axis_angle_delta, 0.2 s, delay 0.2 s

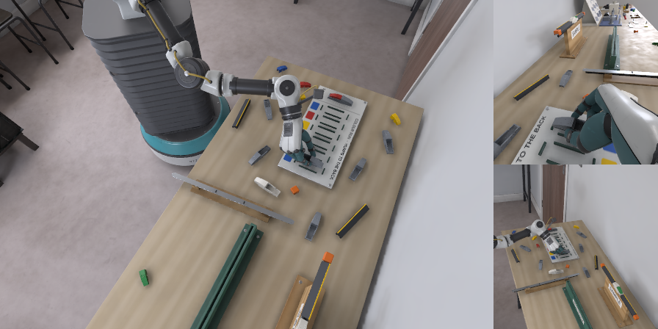R 448 -771 54, 49 -42 -76, -65 -76 0, 9, tips 15 29 124, 15 61 125, 6 45 63, -10 42 56, -22 42 51. Base. Camera 201 -1132 825, 6 45 -89, 98 -21 -4

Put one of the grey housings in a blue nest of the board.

position: 0.0 -0.4 -1.8; rotation: -0.17 0.40 -0.90 1.7; gripper: 0.0; thumb: 0.1 1.2 -0.3; index: 0.2 -1.2 -0.4; middle: 0.0 0.0 0.0; ring: 0.0 -0.1 0.1; little: 0.0 0.0 0.0
base: 0.0 0.0 0.0
